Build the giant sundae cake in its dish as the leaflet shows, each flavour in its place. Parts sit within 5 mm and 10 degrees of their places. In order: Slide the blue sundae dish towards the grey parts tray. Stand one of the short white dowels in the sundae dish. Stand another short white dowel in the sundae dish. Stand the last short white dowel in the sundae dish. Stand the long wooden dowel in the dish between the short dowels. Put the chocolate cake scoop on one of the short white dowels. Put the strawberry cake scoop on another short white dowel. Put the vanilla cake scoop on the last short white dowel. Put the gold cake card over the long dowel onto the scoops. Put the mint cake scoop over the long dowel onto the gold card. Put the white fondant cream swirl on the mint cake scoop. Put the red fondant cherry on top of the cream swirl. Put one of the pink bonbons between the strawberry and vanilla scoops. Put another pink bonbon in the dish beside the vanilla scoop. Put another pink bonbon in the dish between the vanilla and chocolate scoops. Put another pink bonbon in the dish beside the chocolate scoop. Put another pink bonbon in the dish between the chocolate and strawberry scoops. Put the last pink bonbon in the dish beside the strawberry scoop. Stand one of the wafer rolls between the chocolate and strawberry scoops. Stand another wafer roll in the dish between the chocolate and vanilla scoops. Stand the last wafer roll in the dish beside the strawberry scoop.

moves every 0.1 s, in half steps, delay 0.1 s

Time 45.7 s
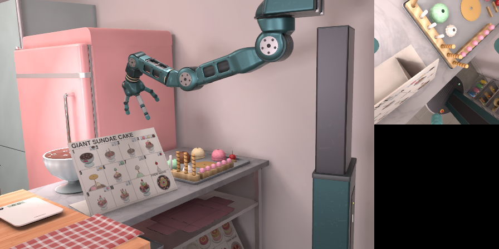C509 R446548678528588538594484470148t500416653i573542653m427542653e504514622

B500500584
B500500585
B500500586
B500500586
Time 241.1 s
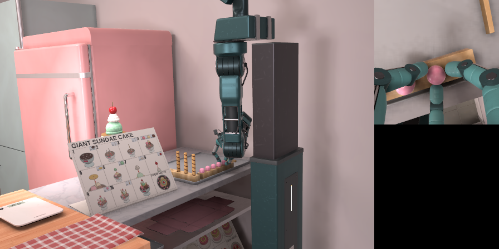C509 R541623724491595529600508504025t500479652i518510652m482510652e546588647

Rt500504500i496498500m504497500
Rt500499500i498499500m500500499
Rt500503499i496498498m505497498
Rt500505497i493496496m508495496
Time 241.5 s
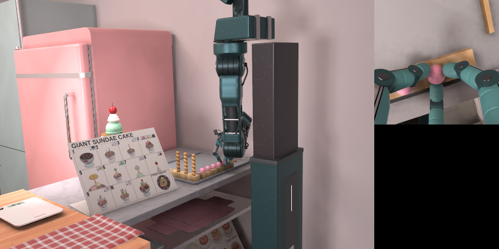C509 R541623724491595530600508504020t500481653i516509653m484509653e546588647

Rt500504498i496497497m505497497
R498498501m505497498
R498486501
R498472501
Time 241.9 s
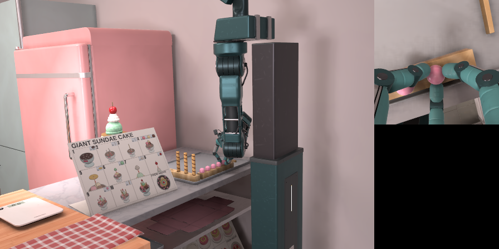C509 R541623724491595529600508504019t500482652i515509652m484509652e546588647

R497462500m505497498
R491456502
R472454504499500498500t500504498i495497498m506496497
R452452504497500500500t500503499i496498499m504497498
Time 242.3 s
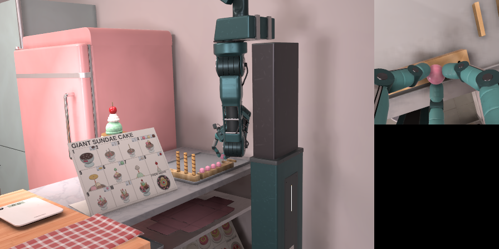C509 R540615725491595530600508504018t500482652i515508652m485509652e546588650

R432448504m504497498
R418444505497500502500m504497498
R408442506t500504499i496497498m505497498
R404440506497498502500t500504498m505496497
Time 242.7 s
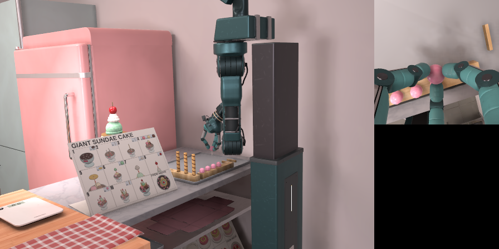C509 R525603726491596528600508504019t500482652i515509652m485509652e544587655

R404440506t500505498i495496497m506496497
R404442506496500501500i494496497m506495497
R402444505t500503499i497497498m504497498
R402444505m504497498
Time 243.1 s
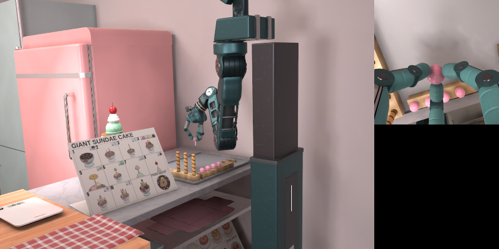C509 R504591727491596525600508504018t500482652i514508652m485509652e538584666

R402444505498500501500m504497498
R402444505m504497498
R401446506496500501500
R400446505
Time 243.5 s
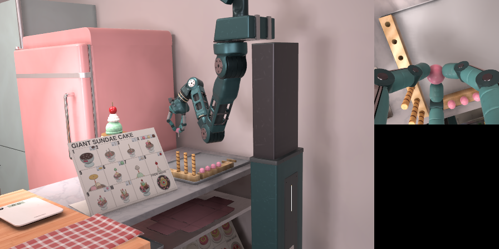C509 R483579728491597524600508504018t500482652i515509652m485509652e525578677

R401446503
R402446500498500501500
R400448502
R399448500499500498500t500504498i497497498m504496498
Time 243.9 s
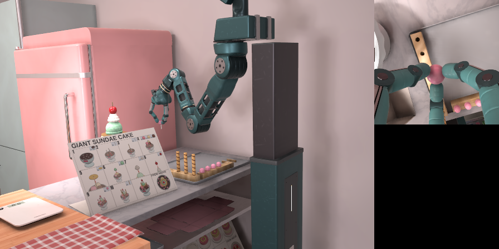C509 R462568729492597522600508503018t500482652i515509652m485509652e510567684

R399450500t500505498i496496498m505496497
R398450499498500501500i495496498m505495497
R398452499498498501500i495496498m506495497
R398454496500498500500t500505498i495496498m506495497
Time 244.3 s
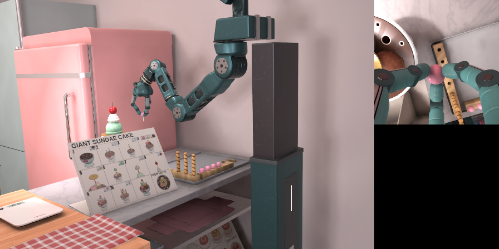C509 R440557728493598520600507503018t500482652i515508652m485509652e494554687

R397456494500500500500i495496497m506495497
R396460490500500500500i495496497m506495497
R393466487500498500500i495496497m505495497
R392474482502498499500i495496498m505495497
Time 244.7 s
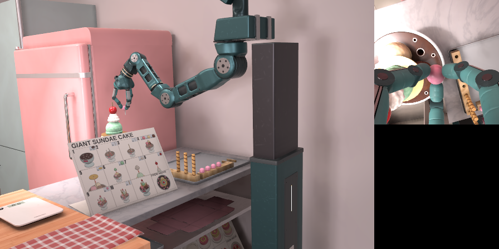C509 R418548727494598519600505504018t500482652i514508652m485509652e481537686

R396490477502496499500i495496498m505495497
R403508469i495496498m505495497
R417534461503496500500i495496497m505495497
R430556456504494502500i495496497m505495497
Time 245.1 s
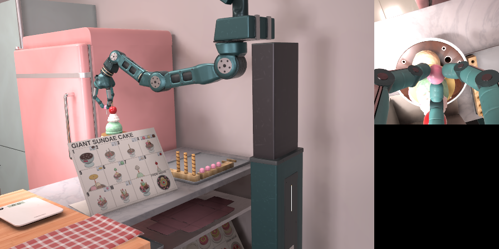C509 R397547721496598519600503506018t500482652i515508652m485509652e470518681

R449578454502492503500i495496497m505495497
R464590454502492503500i496496498m505495497
R477596457502494503500i496496498m505495497
R486590463504494505500t500504498i498497499m503496498
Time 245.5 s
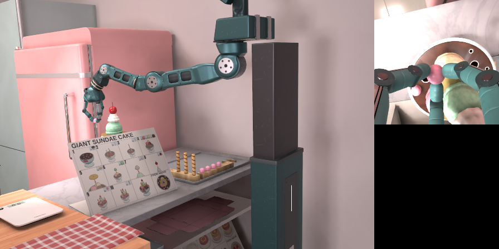C509 R387564711495598521599503511018t500482652i515508652m485509652e467518674

R494574469i498497499m503496498
R499560476502496503500i498497498m503496498
R498542484i497497498m503496498
R500532487i497497498m503496498
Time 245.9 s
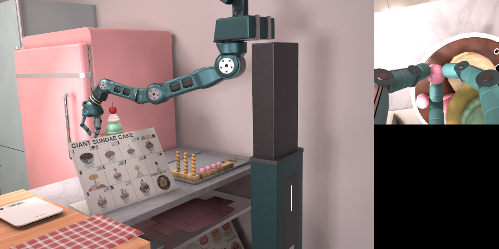C509 R385579705492597522599505514018t500482652i515509652m485509652e468530669

R499516493i497497499m504496498
Ri497497499m504496498
Ri497497499m504496498
Ri497497499m503496498
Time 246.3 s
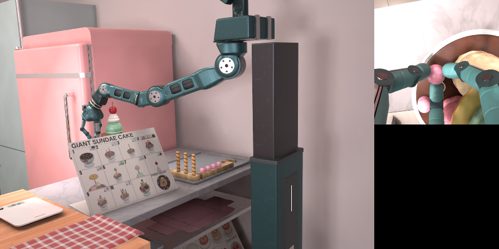C509 R385582703492597522599505514018t500482652i515509652m485509652e468533668

R501498502498500501500i497497498m503496498
R503498500i497497498m503496498
R506500501496500501500i497497498m504496498
R503506500i497497499m504496498
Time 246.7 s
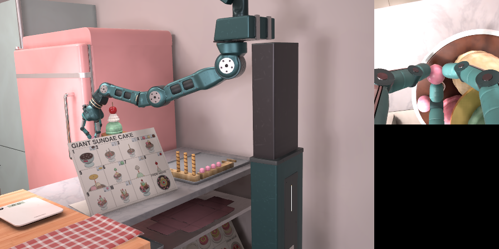C509 R385581703491597522599506514018t500482652i515509652m485509652e469534668

R503510500i497497499m504496498
R499512498i497497499m503496498
R499512498i497497498m503496498
R500510500i497497498m503496498
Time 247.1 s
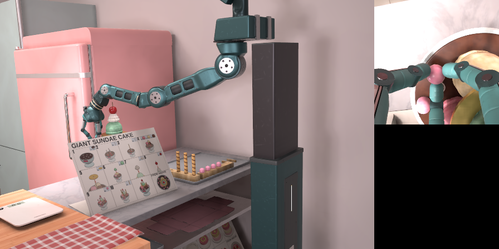C509 R386584703491598520599506514019t500482652i515509653m485509652e469534669

R502512499i497497498m503496498
R500512500i497497499m503496498
R500512500i497497499m503496498
R500510500i497497498m503496498
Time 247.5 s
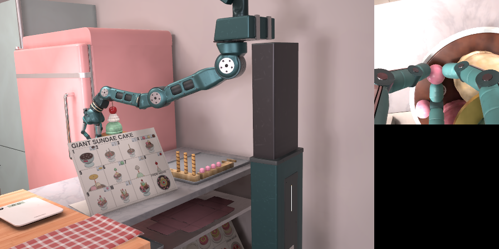C509 R386586703491598520599506514019t500482652i515509652m485509652e469535669

R500512500i497497498m503496498
R500508500i497497498m503496498
Ri497497498m503496498
Ri497497498m503496498
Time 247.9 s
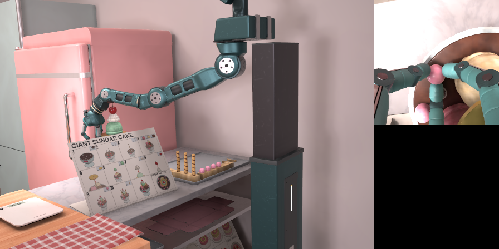C509 R386588703491598520599506514018t500482652i515509652m485509652e469535669

Ri497497499m503496498
Rt500503499i498497499m503496499
Rt500501499i499499499m501499499
R500498500t500499500i500500499m499500500
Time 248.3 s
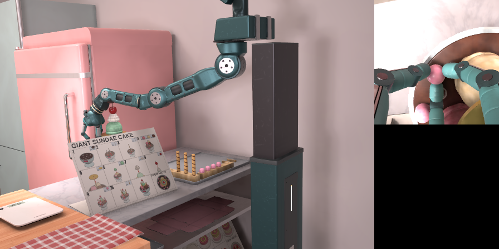C509 R386588703491598520599506514019t500482652i515509652m484509653e469535669

R500488500t500499500i501501500
R500476500t500498500i502501500m498501500
R500458500t500498500i502501500m498501500
R500440500t500496500i505503500m495503500
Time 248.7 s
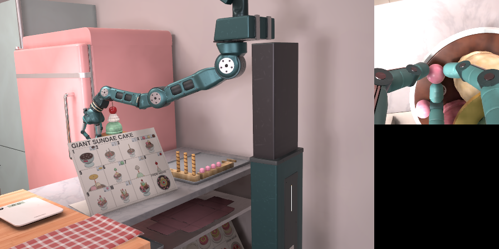C509 R386585703491598520599506514022t500480652i517510652m483510652e469535669

R502420499503498500500t500490500i509505500m491505500
R503406498i508505500
R505396494504498499500
R507394492507496499500i503502501
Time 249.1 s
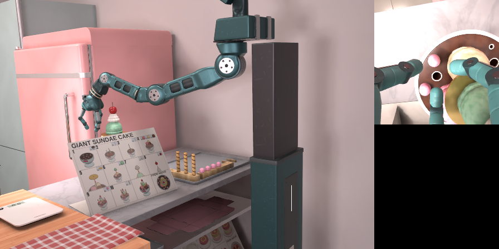C509 R386567703490597522599507515041t500471652i525514652m475514652e468531669

R510392490510494500500
R516394488516492501500
R523400484523488500500
R532410483530482499500
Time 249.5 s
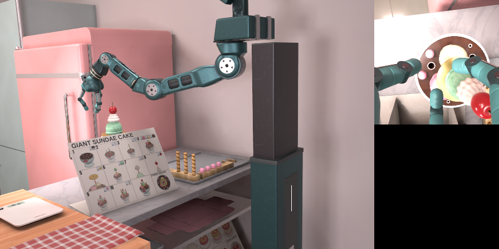C509 R388544701488595530598506521044t500470652i527515653m474515652e466526668

R542430482538478496500
R553456484545474496500
R566484487552466492500
R576508494561462488500
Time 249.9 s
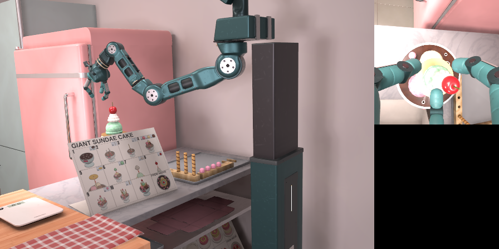C509 R398531698481582554592496538044t500470652i527515653m474515652e465531662

R586528504565458482500
R591542510565456480500
R595552518564456475500
R597556524562456472500
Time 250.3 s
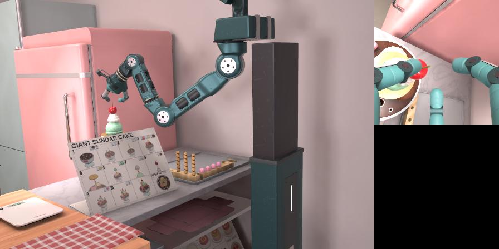C509 R416536699467554578575464556044t500470652i527515653m474515652e476553657

R596558529559456469500
R594560533558458467500
R594560533555458467500
R594556533553456464500
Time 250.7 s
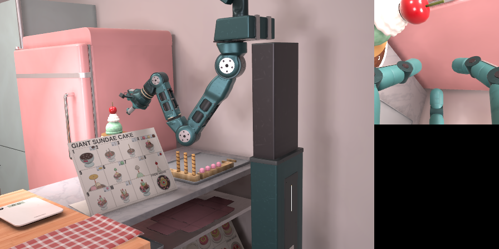C509 R435547706450527582544427552044t500470652i527515653m474515652e498574655

R593554534549456462500
R591554536548456460500
R591552536545454457500
R591552533546454454500
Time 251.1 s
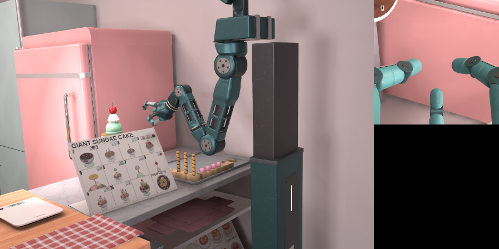C509 R455558713430516569506405529044t500470652i527515653m474515652e523585653

R590552531542454452500
R589552530540454451500
R589554527538454448500
R590556524535454445500
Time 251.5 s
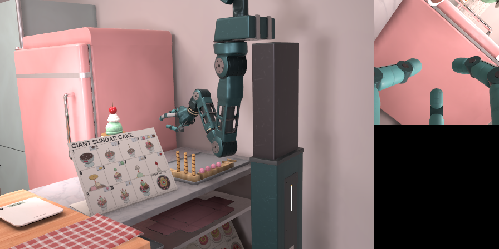C509 R474569719416525548469405495044t500470652i527515653m474515652e536588651

R589556520531456443500
R586558517529456442500
R584560511527458441500
R583562506525460440500
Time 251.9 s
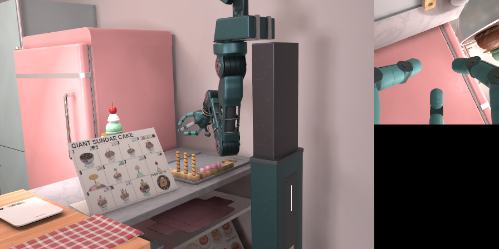C509 R493582722419551528442429460044t500470652i527515653m474515652e539587653

R582564497522462440500
R578566493520464441500
R576568487519466442500
R573570484514468443500
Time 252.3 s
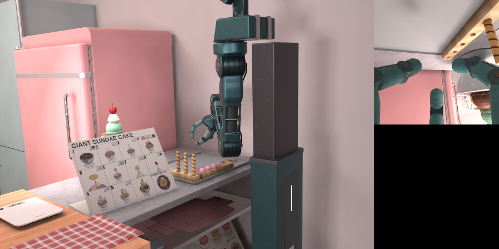C509 R511597721440578518434464434044t500470652i527515653m474515652e541588650

R571566483512468447500
R565562485510468454500
R555550490509470463500
R549540495505472471500
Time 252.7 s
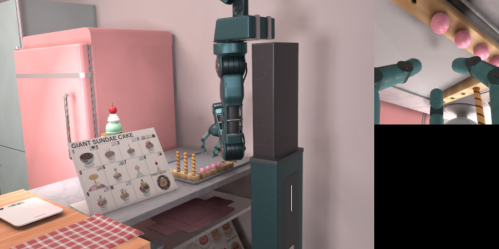C509 R526611717467593514444492417044t500470652i527515653m474515652e543589639

R537526499502478480500
R524518502500484487500
R512508503499490493500
hold
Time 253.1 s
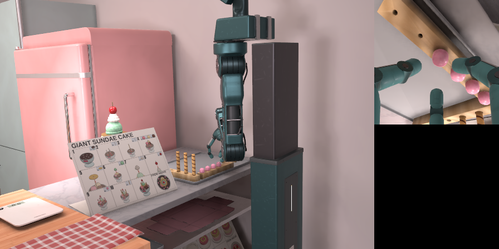C509 R534616717478597511457500410044t500470652i527515653m474515652e543589635

hold
hold
R500510497t500503501i495497500m504498500
R502522496t500504501
R503530498t500504500i495497499m504497500
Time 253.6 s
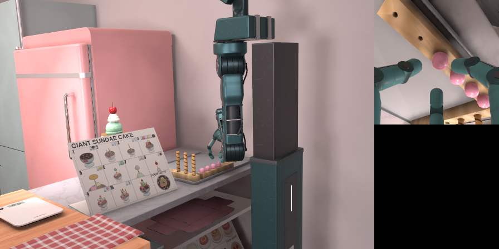C509 R534618717478597510458500409040t500471652i525514653m475514653e543589635

R502530499t500506500i495497500m504497500
R500524500t500505500i495497500m504497500
R500514500t500505500m504497500
Rt500505500i495497500m504497500
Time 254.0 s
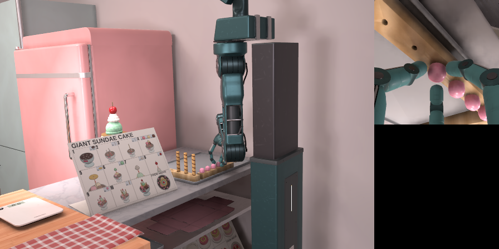C509 R534623717478597510458500409028t500478653i519511653m480511653e543589632

Rt500505500i495497500m505497500
Rt500505500i495497500m505497500
Rt500501499i498499499m501499499
Rt500504498i494497497m505497497
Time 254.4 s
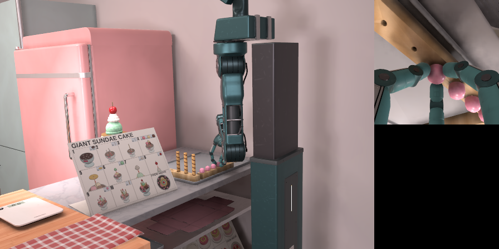C509 R534623717478597510458500409019t500482653i515509654m484509653e543589632

Rt500506497i492495495m508496495
hold
Rm507496497
R500498500
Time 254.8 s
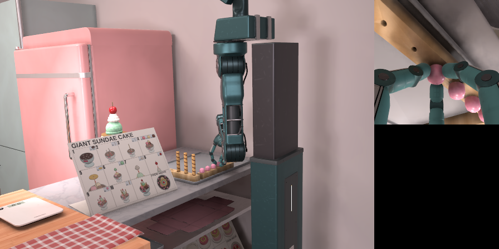C509 R535624717478597510458500409018t500483652i514508652m484509652e543589632

R500488500i493496497
R498474501
R497464500
R493458501
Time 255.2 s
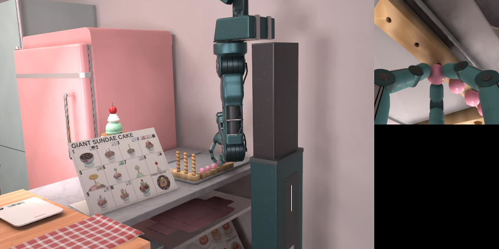C509 R534620717478597510458500409018t500483652i515508653m484509652e543589633

R476460506
R457464510499496498500
R437464513499494498500
R421460516500492500500
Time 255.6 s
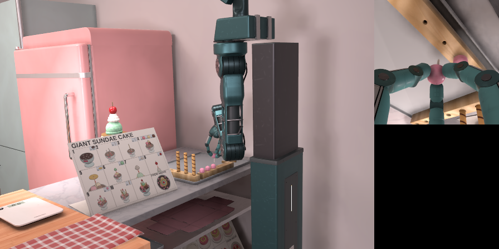C509 R528612718479597510459501409018t500483652i515508653m484509652e543589638

R411456519500492500500
R406454520499492498500
R404454519499490498500
R404456519500490500500
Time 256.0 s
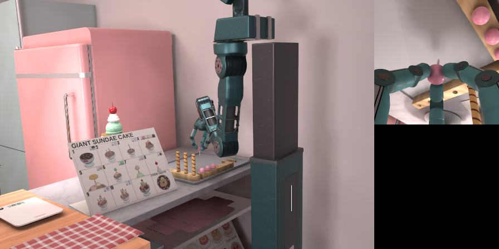C509 R509602722479597509464501407018t500483652i515508653m484509652e537588651

R404458516500492500500
R404458516499492498500
R403460515499490498500
R401460516500490500500
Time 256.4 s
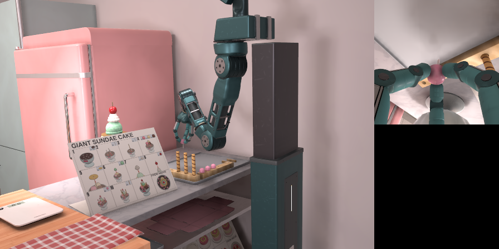C509 R488593725480598507471501404018t500483652i515508653m484509652e525583664

R401464513500490500500
R400464515500490500500
R400468512502490499500
R399470510502490499500
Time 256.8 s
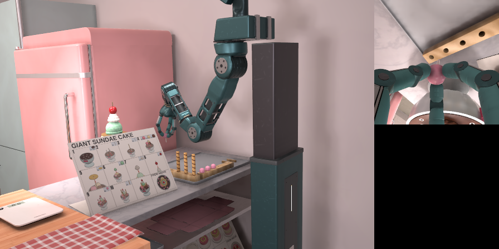C509 R467586728481598506478501403018t500483652i515508653m484509652e511575672

R396474510502490499500
R395476508500490500500
R395480505500490500500
R396484503500490500500
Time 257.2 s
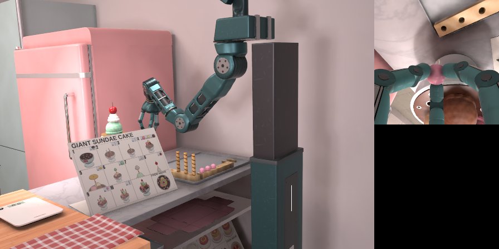C509 R445580730482598504485502401018t500483652i515508653m484509652e496564676

R394492501501490502500
R395496498501490502500
R402502495501492502500
R412506495498492501500
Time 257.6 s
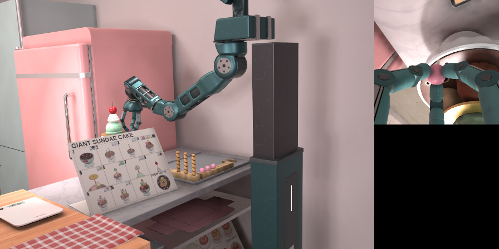C509 R423579730483598503492502400018t500483652i515508653m484509652e484551678

R426510496498492501500
R440508498500494503500
R459508496500498503500
R473504498500498503500
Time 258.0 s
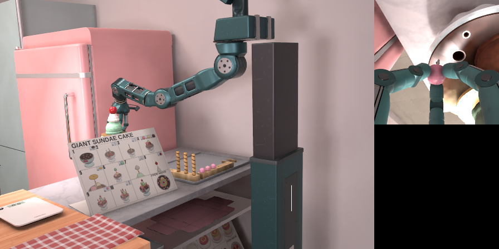C509 R408580729482598501497501400018t500483652i515508653m484509652e475537678

R487502500
hold
hold
hold
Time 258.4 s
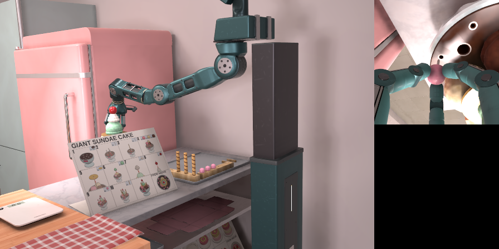C509 R406581729481598501498500400018t500483652i515508653m484509652e473532678

R502504499497500500500
R502506496496500498500
R502508496
R500510497
